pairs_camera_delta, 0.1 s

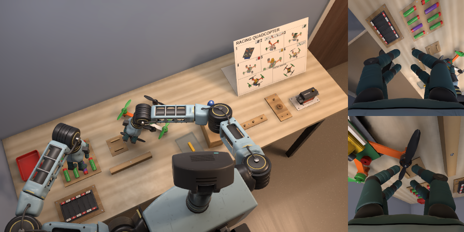R -205 85 1537, -37 42 83, -8 87 -48, 22, tips 18 -19 131, 19 19 131, -19 17 131, -19 -17 131. L -350 166 1272, -3 48 88, 7 -88 48, 22, tips 19 19 131, 19 -19 131, -19 -18 131, -19 19 131. Base. Camera 1477, 3 -48 -88

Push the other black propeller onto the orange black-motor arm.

R: position x=-1 y=+1 z=+3 grip=-1 thumb thumb_x=+0 thumb_y=+0 thumb_z=+0 index index_x=+0 index_y=+0 index_z=+0 middle middle_x=+0 middle_y=+1 middle_z=+0 ring ring_x=+0 ring_y=-1 ring_z=+0 | L: position x=+0 y=+0 z=+0 grip=-1 thumb thumb_x=+0 thumb_y=+0 thumb_z=+0 index index_x=+0 index_y=+0 index_z=+0 middle middle_x=+0 middle_y=+1 middle_z=+0 ring ring_x=+0 ring_y=+1 ring_z=+0 | base forward=+0 left=+0 turn_left=+0.0
